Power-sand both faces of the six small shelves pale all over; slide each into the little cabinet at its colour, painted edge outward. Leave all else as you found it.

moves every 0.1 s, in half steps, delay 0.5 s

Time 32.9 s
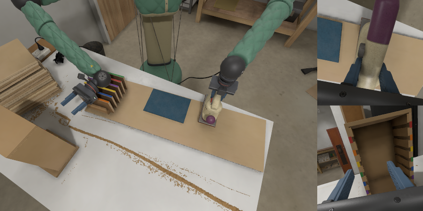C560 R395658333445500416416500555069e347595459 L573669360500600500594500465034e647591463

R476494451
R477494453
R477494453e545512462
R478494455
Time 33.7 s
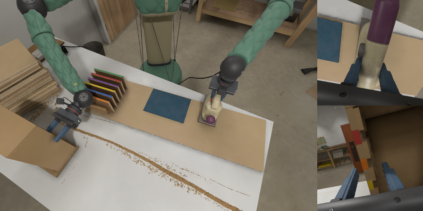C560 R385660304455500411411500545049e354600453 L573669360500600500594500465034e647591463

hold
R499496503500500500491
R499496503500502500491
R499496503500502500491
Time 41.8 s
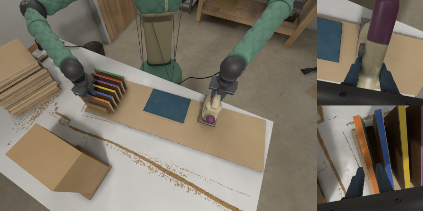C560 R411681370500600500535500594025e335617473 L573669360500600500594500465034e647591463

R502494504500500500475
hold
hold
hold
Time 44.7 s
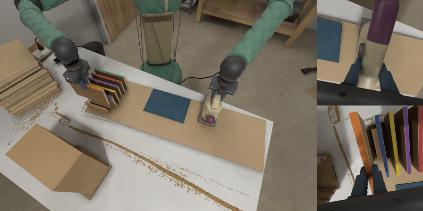C560 R414653370495599489535512593011e334608473 L573669360500600500594500465034e647591463

R622518530464500512500e578528427
R618522530467500514500e588526423
R619522532467500514500e596528422
R621524533468500511500e609540423
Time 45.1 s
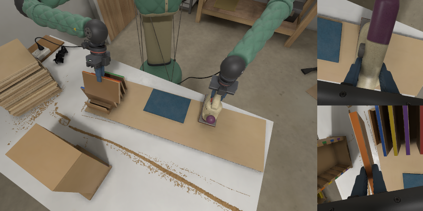C560 R439648374482586453530550581011e340607465 L573669360500600500594500465034e647591463

R616524531470500510500e610534430
R612542532472498511500
R604554529474498511500
R597570527478500509500
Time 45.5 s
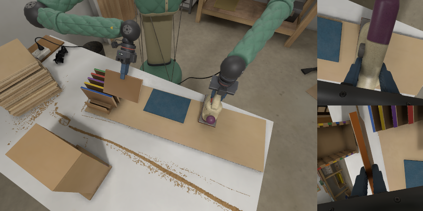C560 R462652380475572435525570567011e352611455 L573669360500600500594500465034e647590463

R590580526481500506500e609558465
R582584527483500505500e602556474
R582586527485500506500e605562481
R580584526485500506500e605564488
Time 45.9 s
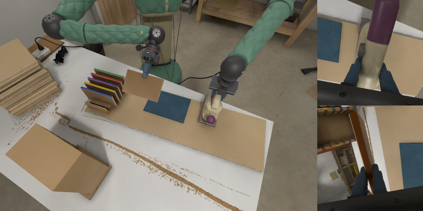C560 R489662386470552420518585549011e380621437 L574669360500600500594500465034e647591463

R574580524485498506500e601560494
R557570518489498505500e577550499
R536556514493500503500e553542504
R514540507496500500500e528530506
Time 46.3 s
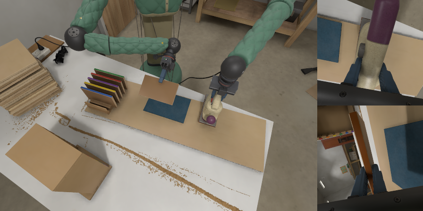C560 R508680391467540414514592537011e403633431 L574669360500600500594500465034e647591463

R502528504497500499510
R496512500500500500500
R498502501500500500539
R497498499
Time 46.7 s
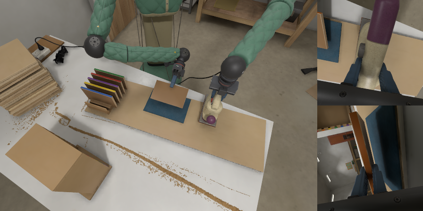C560 R521696394466531411510595529011e419643431 L574669360500600500594500465034e647591463

R497498499500500500538
R497496499
R497496499500500500518
R498494505
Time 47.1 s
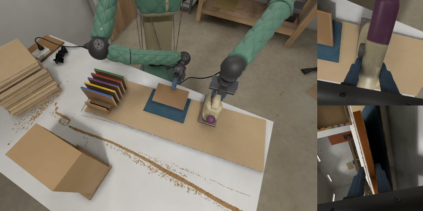C560 R521700395466531411511595529032e420645431 L574669360500600500594500465034e647591463

R500496511
R503494518
R504494520
R505494522
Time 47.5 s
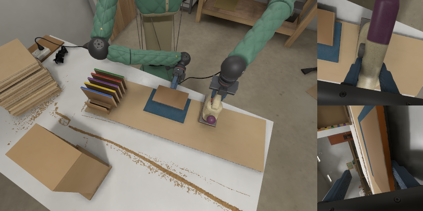C560 R521700394466531411511595529090e420645431 L574669360500600500594500465034e647591463

R505494522
R507492523501498497500e521476489
R512494525e550412465
R503488524500500500500e568370455
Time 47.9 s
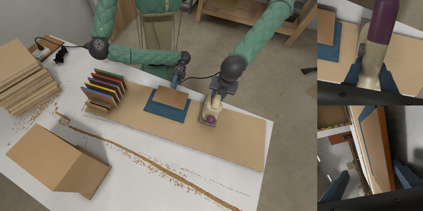C560 R522700396466531411510595529090e421646431 L574669360500600500594500465034e647591463

R491476542504502500500e559374465
R483460565508502499500e550376475
R477448581509502496500e547378483
R474442584511502495500e535390490
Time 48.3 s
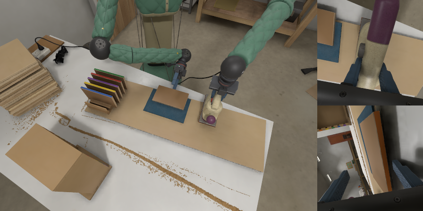C560 R523700401467532411511595530090e423645431 L574669360500600500594500465034e647591463

R475446581513502495500e522410495
R477450572511502495500e520424501
R481462555508502499500e518440501
R488472539506502500500e525442503
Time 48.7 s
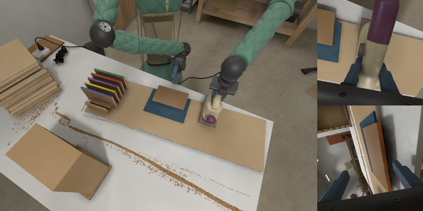C560 R522693413468535412512594533090e438610422 L574669360500600500594500465034e647591463

R494486522e523458504
R497492508e516468502
Re507490501
hold
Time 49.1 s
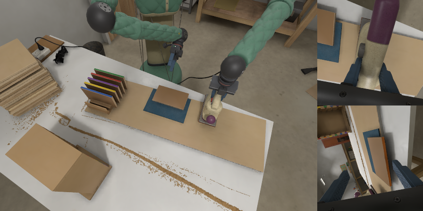C560 R517684426468542415514591539090e441596422 L574669360500600500594500465034e647591463

hold
hold
hold
hold
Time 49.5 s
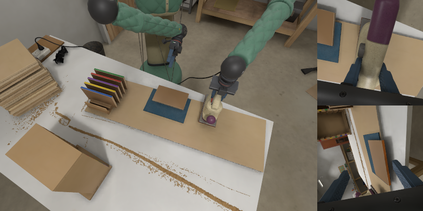C560 R517682429468543416515590541090e446586423 L574669360500600500594500465034e647591463

R497498503
R495498504
hold
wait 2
R494494491499492498494 L490486506
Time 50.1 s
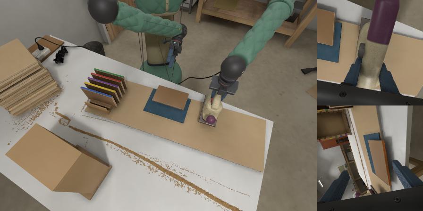C560 R516682430468544416515590541090e446586423 L574669360500600500594500465034e647591463

R489490474496480500469 L481486512
R479482442490458497500e450424509 L463486521
R472474414486438497460e428392519 L449488529
R471468402486426497473e404388528 L431488539502502499500
R474468403487422499477e393406535 L426488545
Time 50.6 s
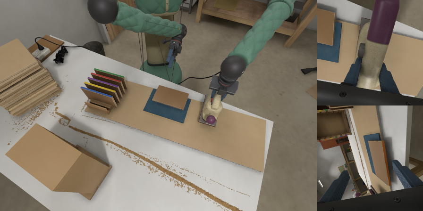C560 R516682430468544416515590541090e445585423 L574669360500600500594500465034e646591463

R482472408487426499500e368450532 L424488546
R495476418488432496500e347502527 L428488542
R506482420491434495493e339542529 L427490543
R517484420491434495500e335578530 L425492543
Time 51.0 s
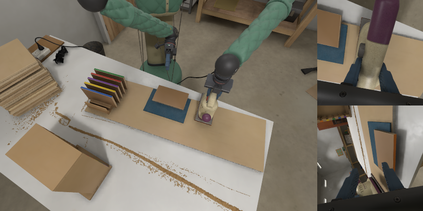C560 R513679418494538408505592538037e437571425 L567669364500600500594500466034e645590462

R527486422491436495495e348614529 L428496542500502500500
R529490434494448496500e384630523 L441500535
R534494445497462497500e422630514 L456508529
R540492465497480499500e472600500 L477514518
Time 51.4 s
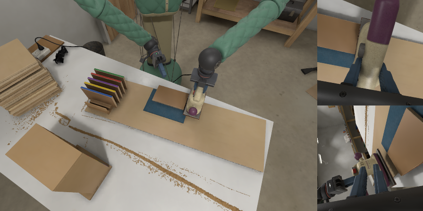C560 R510673396547528416488596525006e402560433 L550669374500600500594500465034e641590458

R544494476e503572490 L491520510
R540496488e520554485 L502520506
R529494492e519542488 L503514503
R514496498e510530492 L502512504502502499500e483518490
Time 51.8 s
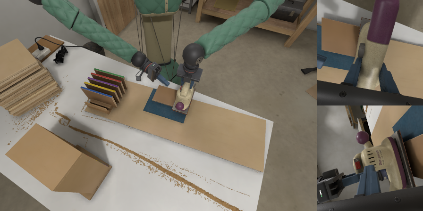C560 R516672380578523441482597514000e377581438 L535672381500600500594500465034e636590455

R509496494e510522494 L499512503e481510486
R505496481e509522494 Le484514487
R502496473e503528497
R503496480e505524496
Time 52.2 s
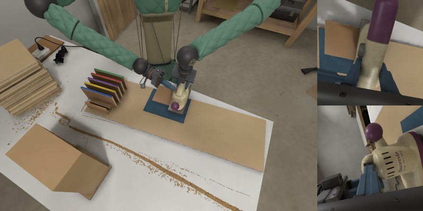C560 R523671376581522446481597512000e377590438 L533676383499600500594500465035e635593454

R501496493e504516498
R482496503e488512507 Le490516491
R470496510e477512512
R475494508e484510509
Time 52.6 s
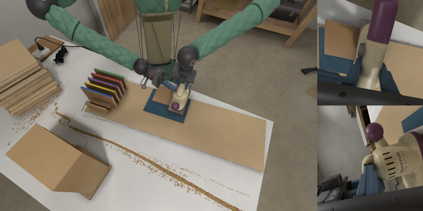C560 R522671374581522446481597512000e376592438 L533676383500600500594500465034e634593454

R490500506e496516502 Le491520493
Re502516499
R503490501 Le487510490
hold
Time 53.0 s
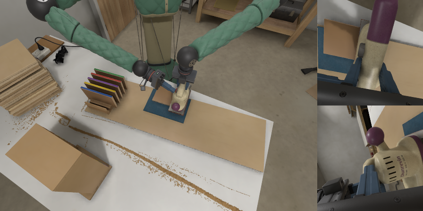C560 R520671373581522446481597512000e373592440 L533676382500600500594500465035e634592454

hold
hold
hold
hold
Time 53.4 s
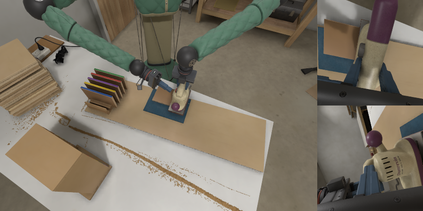C560 R518671373581522446482598512000e372593440 L533676382501600500594499465035e634593454

hold
hold
hold
hold
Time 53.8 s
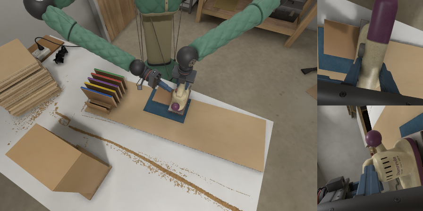C560 R518671374581522446482598512000e372592440 L533676382501600500594499465034e634592453

hold
hold
hold
hold
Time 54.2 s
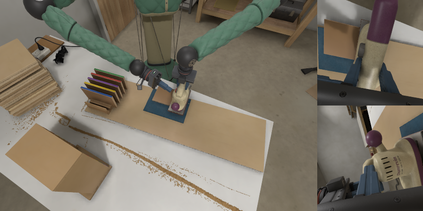C560 R518671374581522446482598512000e372592440 L533676382500600500594499465034e634592454

hold
hold
hold
hold
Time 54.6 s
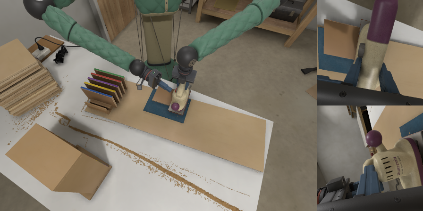C560 R518671374581522446482598512000e372592440 L533676382500600500594499465034e634592454

hold
hold
hold
hold
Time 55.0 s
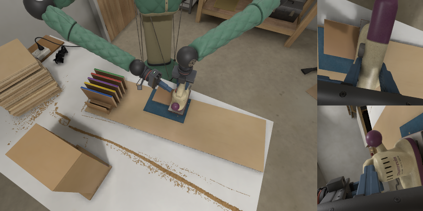C560 R518671374581522446482598512000e372592440 L533676382500600500594499465034e634592454

hold
hold
hold
hold
